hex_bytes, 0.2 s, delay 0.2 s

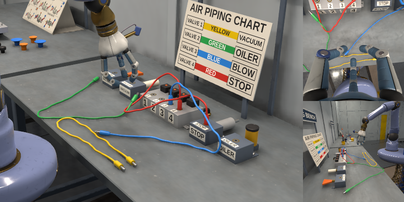R -76 519 1372, 28 95 9, 4 9 -100, 36, tips 0 -26 147, 23 12 147, -23 13 147. Base. Camera 714, 1 40 92, 100 -1 0

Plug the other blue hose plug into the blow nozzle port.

79285F9B278D64C8B2BF7800800800800800800800800800800800800
